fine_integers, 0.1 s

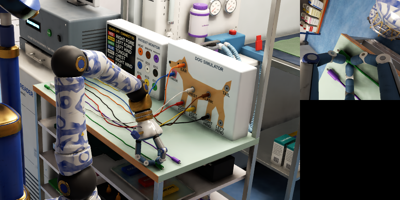R 354 3 4, 0 -51 -86, 1 86 -51, 11, tips 0 -18 130, 10 5 130, -10 5 130. Base. Camera -536 -1068 842, 57 72 -40, 80 -60 5
35424,324,376,-195,-30304,8256,1094,0,-1840,13018,996,464,13003,-995,475,13036,0,0,0

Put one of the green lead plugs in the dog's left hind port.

35329,299,555,-201,-30301,8242,893,0,-1796,13163,850,502,12927,-832,527,13014,8,2,-1
